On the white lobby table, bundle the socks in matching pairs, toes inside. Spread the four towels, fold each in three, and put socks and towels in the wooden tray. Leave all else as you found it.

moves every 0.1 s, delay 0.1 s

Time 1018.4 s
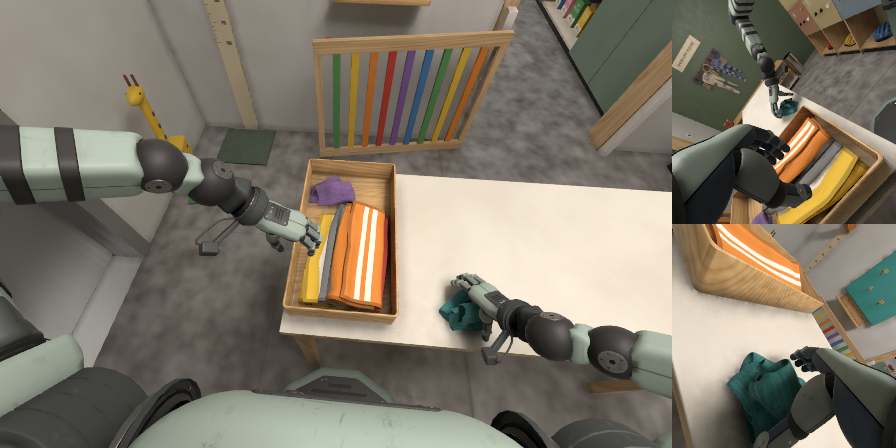C558 R573668295500600501471499596080t512476596i518602596m503603597r489603594e626573240 L480630314507600499401507511046t513490605i517431605m503431605r490431602e398548291 E505558

R500505499
R500504499
R499504499
R499504500500501500500
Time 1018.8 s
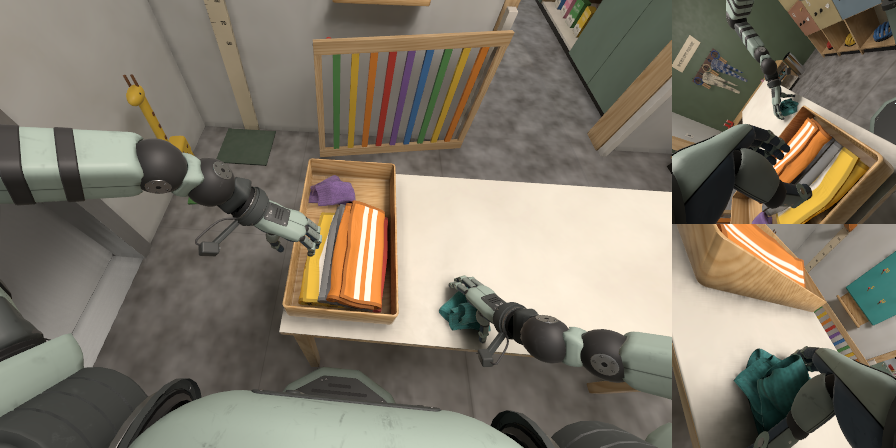C558 R573671295500600501471499596080t512476596i518602596m503603597r489603594e625574244 L480630314507600500401507511046t513490605i517431605m503431605r490431602e398548291 E505558

hold
R500501499
hold
hold
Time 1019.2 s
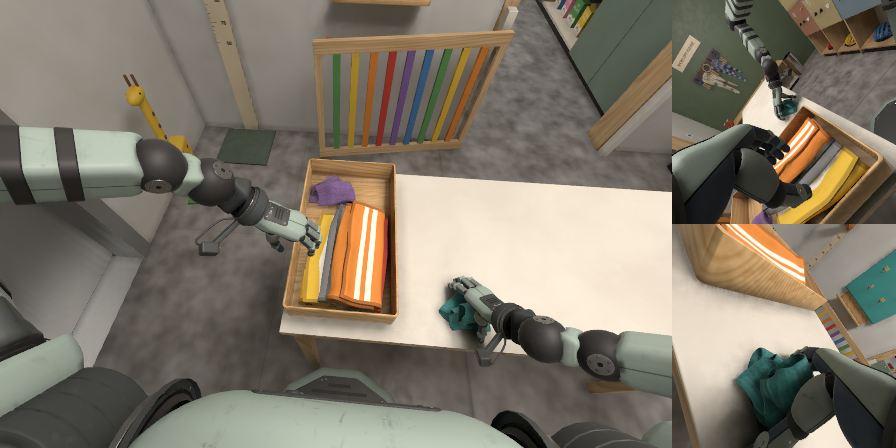C558 R573672295500600501472499596080t512476596i518602596m503603597r489603594e625574246 L480630314507600499401507511046t513490605i517431605m503431605r490431602e398548291 E505558

hold
R500498499t500502501i500500501m500498502r500497502
Rt500505503i500497503m500495504r500494504
R499497499i500496504m500494504
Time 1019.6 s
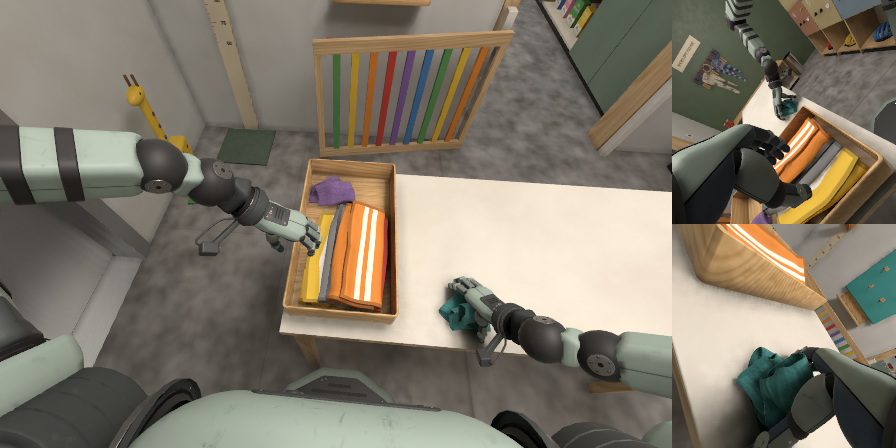C558 R573672295500600501472499596080t512477596i518602596m503602598r489602595e625574246 L480630314507600499401507511046t513490605i517431605m503431605r490431602e398548291 E505558

Ri500493504m500494503r500494503
R500497499i500491505m500493503r500494503
Rt501502501i500491505m500494503r500495503
R500498499t500502501m500495503r500496503
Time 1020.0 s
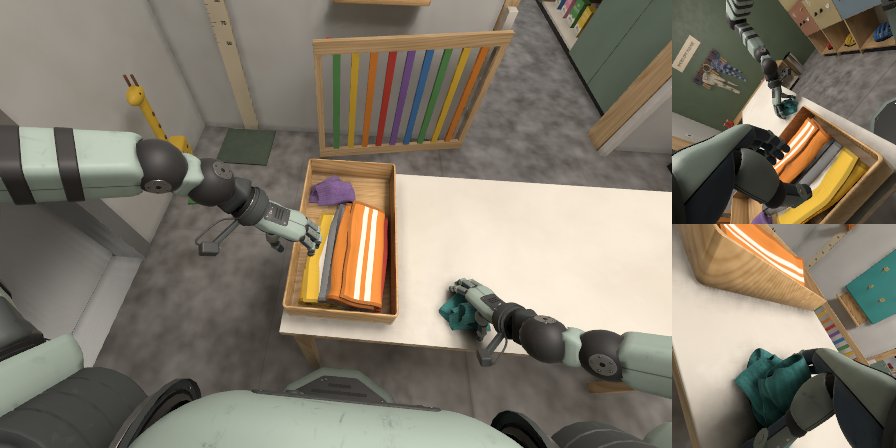C558 R573671295500600501472499596080t512481599i518594602m503594603r489594599e625574245 L480630314507600499401507511046t513490605i517431605m503431605r490431602e398548291 E505558

R499498499t500503501i500494503m500496502r500496502
R499498499t500504502i500495502m500495501r500495501
R500498499t500504502i500495501m500495500r500494501
R500498499t500504502i500495500m500495500
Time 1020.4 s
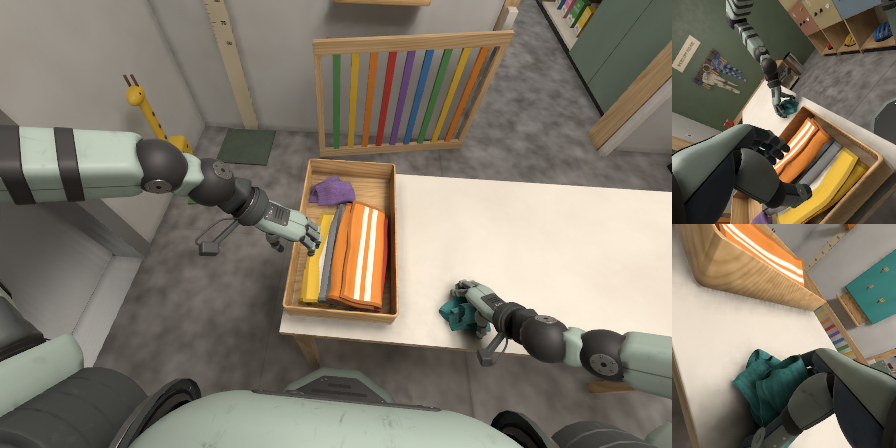C558 R573671295500600501472499596080t512485601i517587605m503588605r490589602e625573245 L480630314507600499401507511046t513490605i517431605m503431605r490431602e398548291 E505558

Rt500505502i500496500m500494500r500494500
Rt500504502i500495500m500494500
Ri500494500m500494500r500496500
R499498500t500503501m500494500r500495500
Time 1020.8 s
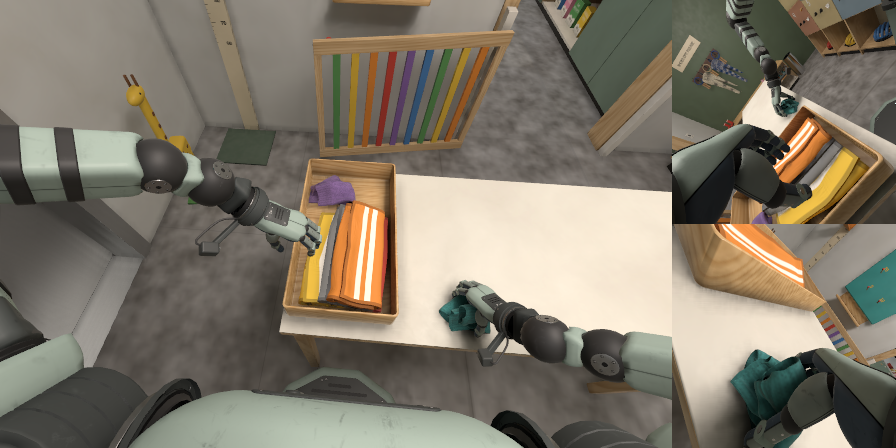C558 R573671295500600501472499596078t512490603i517580605m503581605r490583602e625573244 L480630314507600499401507511046t513490605i517431605m503431605r490431602e398548291 E505558

Rt500503501i500495500m500494500r500495500
Rt500503501i500495500m500495500r500495500
R500499499t500505500i500494500m500495500r500495500
Rt500506500i500495500m500495500r500495500
